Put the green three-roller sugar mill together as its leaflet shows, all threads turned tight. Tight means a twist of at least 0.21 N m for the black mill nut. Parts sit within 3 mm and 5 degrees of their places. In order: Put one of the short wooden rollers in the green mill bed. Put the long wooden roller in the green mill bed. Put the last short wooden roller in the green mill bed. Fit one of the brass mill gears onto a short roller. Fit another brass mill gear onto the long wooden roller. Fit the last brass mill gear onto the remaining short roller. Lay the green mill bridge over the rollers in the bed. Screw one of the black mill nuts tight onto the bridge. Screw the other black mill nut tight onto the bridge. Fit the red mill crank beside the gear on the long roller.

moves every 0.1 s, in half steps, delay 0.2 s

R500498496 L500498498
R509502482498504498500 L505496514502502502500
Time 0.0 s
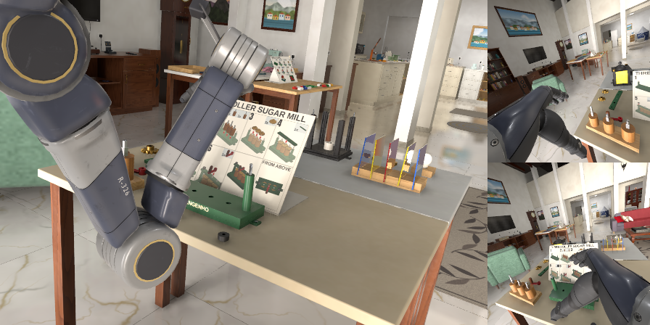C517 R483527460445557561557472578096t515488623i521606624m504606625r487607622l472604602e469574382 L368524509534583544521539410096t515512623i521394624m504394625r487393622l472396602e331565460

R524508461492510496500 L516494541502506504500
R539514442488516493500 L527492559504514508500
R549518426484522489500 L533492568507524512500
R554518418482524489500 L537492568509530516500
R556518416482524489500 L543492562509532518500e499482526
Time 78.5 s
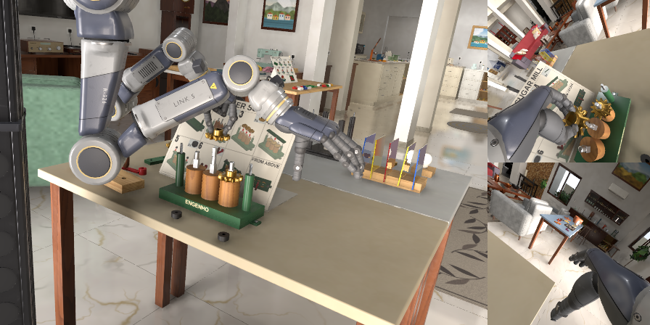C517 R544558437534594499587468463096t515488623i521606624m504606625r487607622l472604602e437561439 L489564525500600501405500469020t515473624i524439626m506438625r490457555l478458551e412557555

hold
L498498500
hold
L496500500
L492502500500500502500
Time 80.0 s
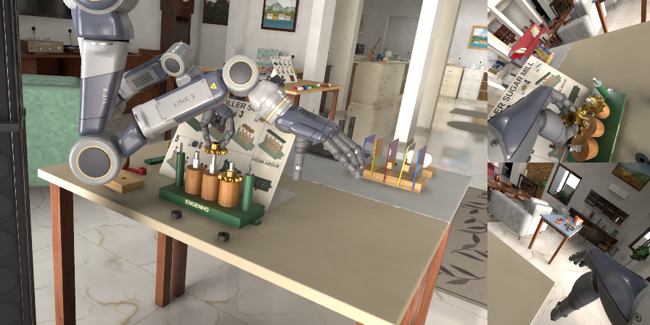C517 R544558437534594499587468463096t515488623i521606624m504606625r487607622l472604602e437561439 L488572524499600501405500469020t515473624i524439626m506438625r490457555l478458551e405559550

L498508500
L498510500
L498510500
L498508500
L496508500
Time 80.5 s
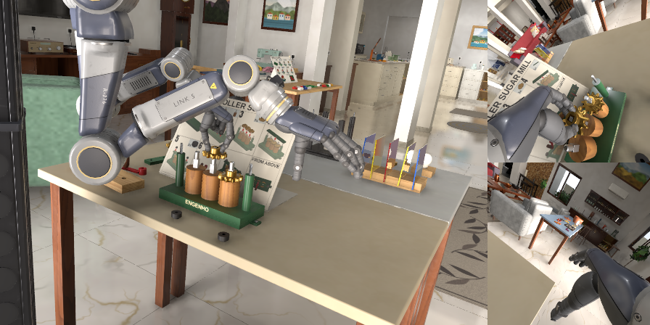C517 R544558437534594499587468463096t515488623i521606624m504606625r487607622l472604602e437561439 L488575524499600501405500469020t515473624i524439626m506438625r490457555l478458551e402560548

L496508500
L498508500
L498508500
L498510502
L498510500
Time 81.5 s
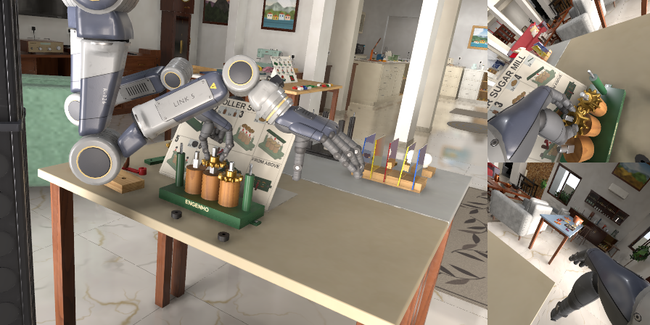C517 R544558437534594499587468463096t515488623i521606624m504606625r487607622l472604602e437561439 L488581524499600501405500469020t515474624i524439625m506438625r490457555l478458551e396561541

L498508500500496500500
L498510500500496500500
L496510500
L496508500500498498500
L498508500
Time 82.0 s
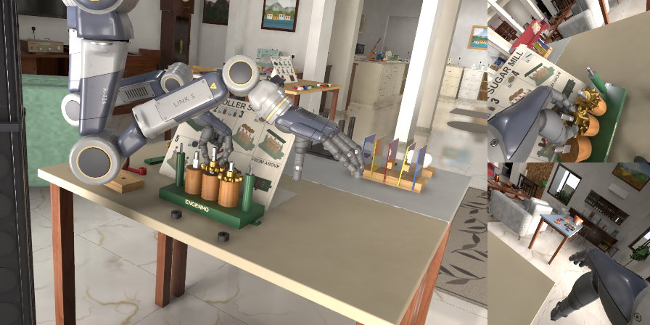C517 R544558437534594499587468463096t515488623i521606624m504606625r487607622l472604602e438561439 L488584524499600501406499465020t515474624i524439625m506438625r490457555l478458551e395561540

L498510500500500500500
L498508500
L498506500
L498504500
hold
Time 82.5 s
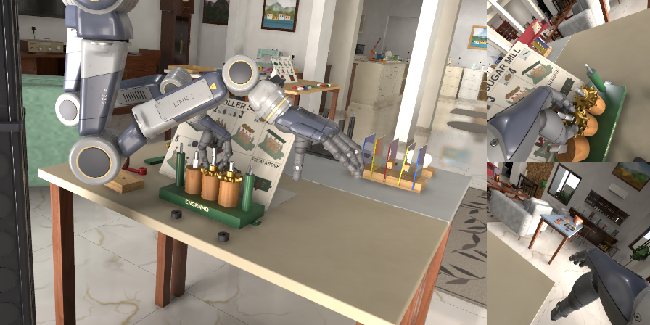C517 R544558437534594499587468463096t515488623i521606624m504606625r487607622l472604602e438561439 L488587524499600501406500465020t515474624i524439625m506438625r490457555l478458551e392561536

hold
L498498500500500500500
hold
hold
hold
hold
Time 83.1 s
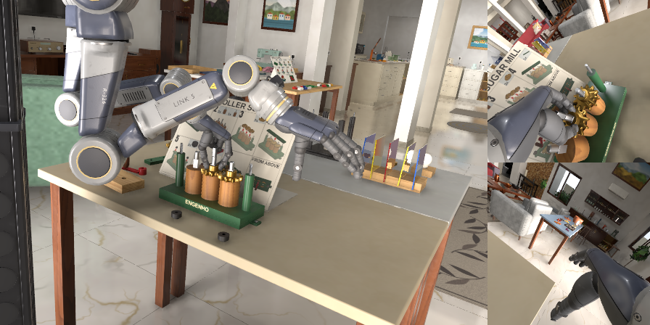C517 R544558437534594499587468463096t515488623i521606624m504606625r487607622l472604602e438561439 L488587524500600501406500465020t515474624i524439625m506438625r490457555l478458551e392561536

L498498500
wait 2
Lt503476492i497512495m500511495
L498500500t501490497i499505498m500505498
L498502500t500501500i500499500m500499500
Lt500502500i501498500m500498500
Lt500502500i500497500m500497500
L498502502t500503500i500496500m500496500
Lt500509500i500488500m500489500r500501504l500501503
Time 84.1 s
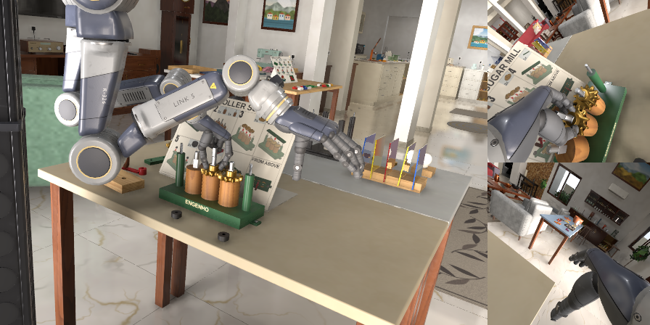C517 R544558437534594499587468463096t515488623i521606624m504606625r487607622l472604602e438561439 L488587524500600501406500465024t515476624i524437625m506436625r490457555l478458551e392561536

Lt500507500i500487500
Li499487500r500502507l501502506
L498500500t500499500i499492500r500501504l500501503
Ll500500503
Lr500500504l501501504
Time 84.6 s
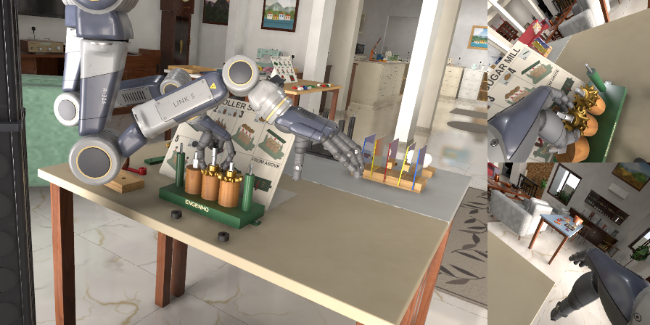C517 R544558437534594499587468463096t515488623i521606624m504606625r487607622l472604602e438561439 L488588524500600501406500465043t515484624i524426625m506426625r490458559l478459553e392561535

L498498500t501492500i500504500m500503500r500500503l501501503
Lt501485498i500508500m500507499r499500500l501500499
L498498500t502478495i499512499m500510497r500500497
Lt499505500i500501500m500497500r500500501l500500501
L498496500t499511502r500500502l500500502
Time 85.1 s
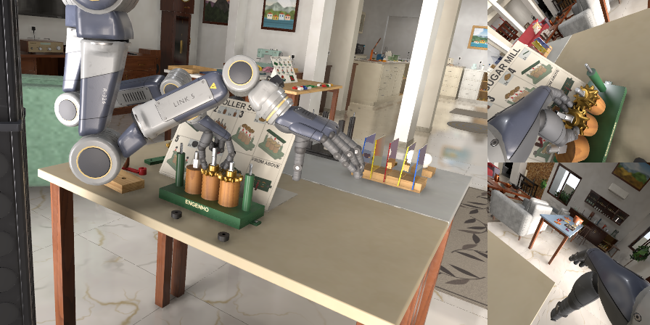C517 R544558437534594499587468463096t515488623i521606624m504606625r487607622l472604602e438561439 L488587524499600501406500465040t515479624i523422625m506426625r490459565l479461559e392561536

L500496502t499514502i501495501m500492502
Lt500507501m500497501r500500501l500500501
Lt500501500
Lt500498500
hold
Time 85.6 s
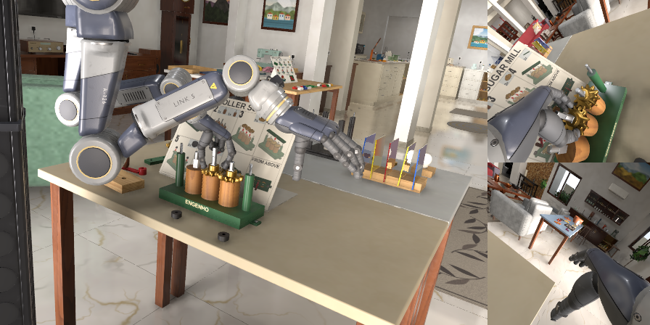C517 R544558437534594499587468463096t515488623i521606624m504606625r487607622l472604602e438561439 L488587524500600501406500465045t515484625i524425625m506424625r490459566l478461559e392561536

hold
hold
L496500502
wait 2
L498478504500500500500t500502500i500498500m500498500
L496456510t500511500i500489500m500490500
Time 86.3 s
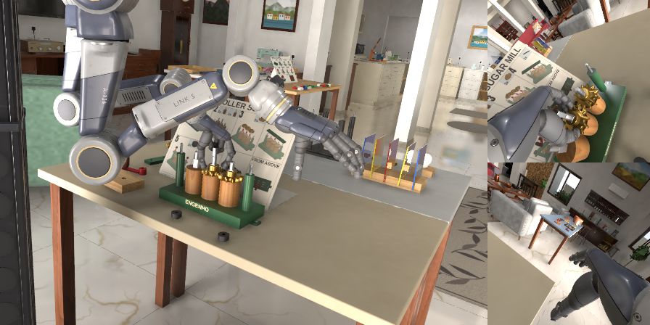C517 R544558437534594499587468463096t515488623i521606624m504606625r487607622l472604602e438561439 L488587524499600501406500465042t515482625i524425626m506424625r490460566l478461560e391561535

L481442525500496498500m500490500
L464436542498494494500
L450444550498490490500
L437458555499486486500
L429470563501482482500
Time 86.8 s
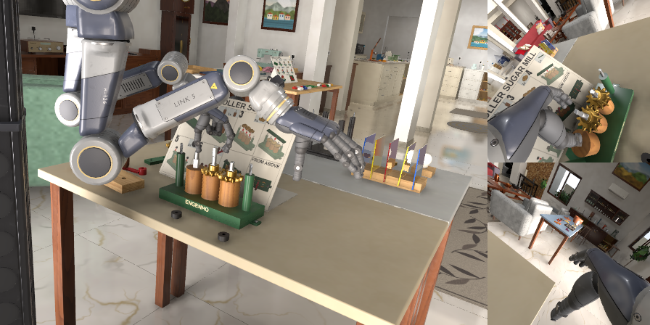C517 R544558438534594499587468463096t515488623i521606624m504606625r487607622l472604602e438561439 L484575530502600500407502463062t515492625i524414626m506415625r490460566l478461560e390560533

L425478571503480480500
L426486577507480480500
L428492581509480480500
L432496585511480482500
L436500587513478485500
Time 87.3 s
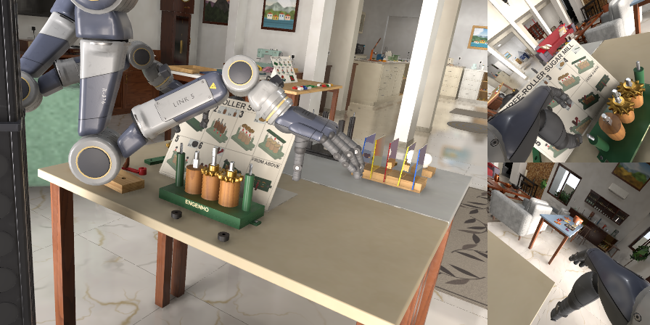C517 R544558437534594499587468463096t515488623i521606624m504606625r487607622l472604602e438561439 L466567548519598503416518448064t515493625i524414626m506414625r490460566l478461560e367546504

L440504589514476491500
L444510590512476497500
L450514592510478500500
L456516594508478504500
L460516596506478506500
